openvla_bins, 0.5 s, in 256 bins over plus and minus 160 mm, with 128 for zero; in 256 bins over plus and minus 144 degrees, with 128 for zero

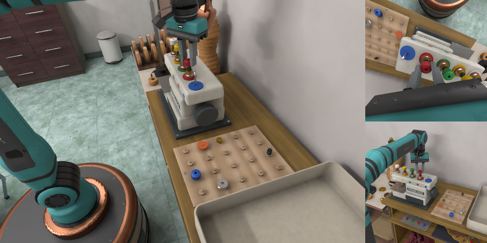R 18 -186 651, 8 74 67, -77 -38 51, 25. Camera 530, -8 -73 -67

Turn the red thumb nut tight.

128 128 128 130 151 149 45
